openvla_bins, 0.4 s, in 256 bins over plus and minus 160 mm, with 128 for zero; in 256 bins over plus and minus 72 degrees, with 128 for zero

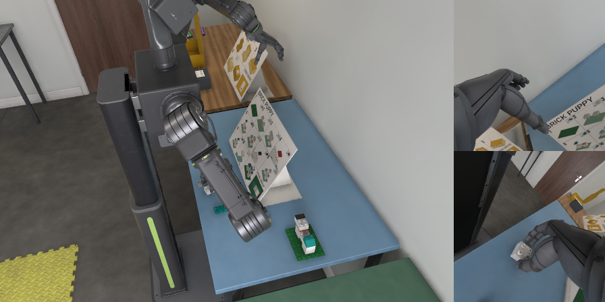R -73 142 1346, 5 75 66, -47 -57 68, 41, tips 13 13 105, 20 67 105, 5 66 105, -9 34 55, -18 33 50. L 157 -341 1261, 5 75 66, -97 19 -14, 81, tips 13 10 103, 18 -89 104, 3 -90 105, -11 -90 102, -24 -88 86. Base. Camera 1020, -6 -75 -66

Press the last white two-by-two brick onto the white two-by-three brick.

128 130 130 128 128 128 90 128 134 128 128 122 128 128 122 128 128 128 128 128 128 128 128 128 128 128 128 128 255 128 128 128 128 128 128 128 128 128 128 128 128 128 128 128 128 128 128
